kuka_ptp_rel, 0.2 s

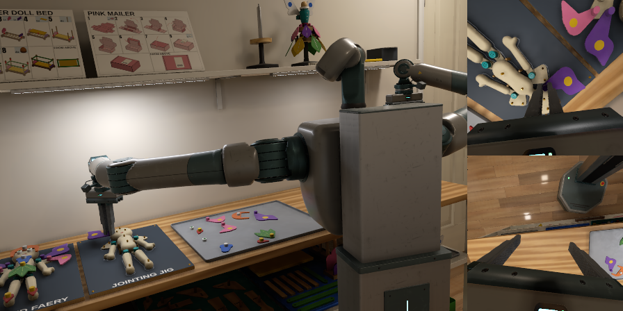R joints 127 72 -96 121 -64 109 -127, 419 -404 1112, 0 0 -100, 0 100 0, 128. L joints 77 71 -78 56 86 -88 -40, 556 755 845, 0 0 -100, 42 91 0, 13. Torso joints 634. Base. Camera -920 519 1356, 97 -18 -18, -19 -98 -8

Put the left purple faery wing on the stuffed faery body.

L: PTP_REL {A1 -0.89, A2 0.83, A3 0.02, A4 0.48, A5 0.39, A6 0.76, A7 -0.35}
L: GRIP(12.7)
